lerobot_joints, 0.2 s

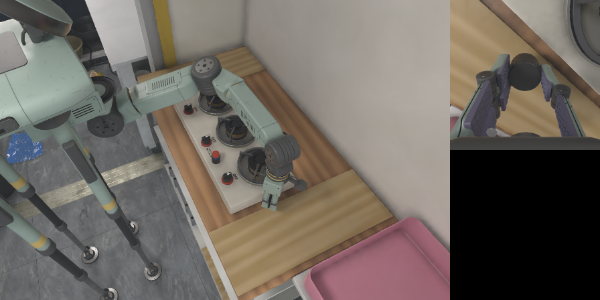R joints 16 106 93 82 74 90 -39, 535 -494 893, 0 0 -100, 85 53 0, 36. Torso joints 617. Base. Camera 145 -810 1763, 34 51 -79, 82 -57 -1
{"j1.pos": 16.5, "j2.pos": 105.8, "j3.pos": 92.8, "j4.pos": 81.7, "j5.pos": 74.1, "j6.pos": 89.7, "j7.pos": -39.5, "grip.pos": 30, "t1.pos": 617.1, "forward.pos": 0.0, "left.pos": 0.0, "turn_left.pos": 0.0}

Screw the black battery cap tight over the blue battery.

{"j1.pos": 13.2, "j2.pos": 111.4, "j3.pos": 89.8, "j4.pos": 83.9, "j5.pos": 68.8, "j6.pos": 92.6, "j7.pos": -55.8, "grip.pos": 0, "t1.pos": 617.0, "forward.pos": 0.0, "left.pos": 0.0, "turn_left.pos": 0.0}
